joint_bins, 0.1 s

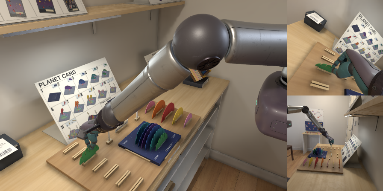R joints -53 84 -37 73 -15 1 78, 645 258 86, 10 -1 -100, 99 -12 10, 0, tips 15 38 124, 17 51 125, 7 44 69, -10 40 61, -21 40 55. Torso joints 886. Base. Camera 151 656 632, 48 -74 -48, -84 -55 1

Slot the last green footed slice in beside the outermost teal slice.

128 122 128 137 127 123 126 1 128 128 128 128 128 128 128 128 127 128 128 127 128 128 128 128 128 128 128
